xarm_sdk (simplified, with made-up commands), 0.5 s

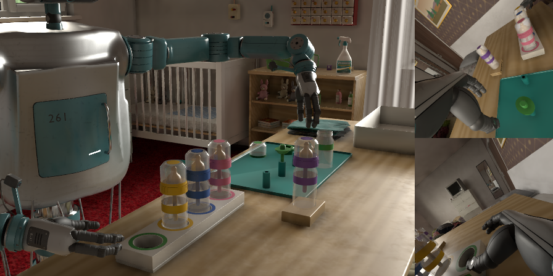R 500 -141 884, 6 96 -26, 100 -6 0, 73, tips 15 3 124, 21 91 126, 4 90 126. L 431 569 974, 0 0 -100, -83 56 0, 63, tips 15 -8 124, 21 -86 125, 4 -86 125. Base. Camera 1260 -578 1291, -71 66 -25, 68 73 -1
right.set_servo_cartesian([500.1, -141.0, 884.2, -179.3, -75.1, 85.8])
right.set_gripper_position(645)
right.move_thumb(14.9, 2.6, 124.4)
right.move_index(20.9, 90.7, 125.6)
right.move_middle(3.9, 90.4, 125.6)
left.set_servo_cartesian([430.9, 569.3, 974.3, -179.8, -0.1, -123.8])
left.set_gripper_position(555)
left.move_thumb(14.9, -8.0, 124.1)
left.move_index(20.7, -85.8, 125.3)
left.move_middle(3.9, -85.6, 125.1)
base.move(0.0, 0.0, 0.0)

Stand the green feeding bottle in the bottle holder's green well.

right.set_servo_cartesian([500.3, -141.0, 884.0, -179.3, -75.1, 85.7])
right.set_gripper_position(649)
right.move_thumb(14.8, 2.8, 124.5)
right.move_index(20.8, 90.6, 125.7)
right.move_middle(4.0, 90.0, 125.6)
left.set_servo_cartesian([422.5, 670.0, 953.4, -180.2, 0.2, -111.8])
left.set_gripper_position(553)
left.move_thumb(14.7, -8.2, 124.1)
left.move_index(20.7, -86.2, 125.3)
left.move_middle(3.9, -85.4, 125.1)
